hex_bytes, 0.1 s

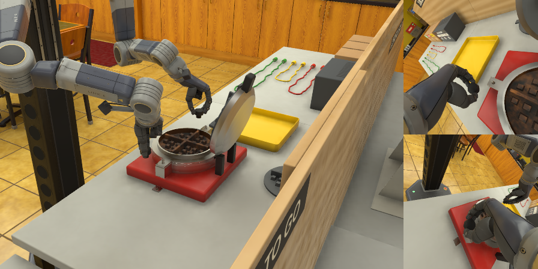R -148 563 963, 0 100 0, -13 0 99, 24, tips 14 27 124, 23 64 125, 6 67 126, -10 43 56, -22 42 51. L 2 562 1233, 0 100 0, -89 0 -45, 23, tips 16 -29 124, 24 -68 126, 6 -66 125, -10 -43 56, -22 -41 51. Base. Camera 1484, 1 47 88, 100 -3 0

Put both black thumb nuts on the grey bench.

85A7FD81480780189AE8B8008008008008008008008008008008008008008008007BE8068077FB8188D6EAB800800800800800800800800800800800800800800800800800800
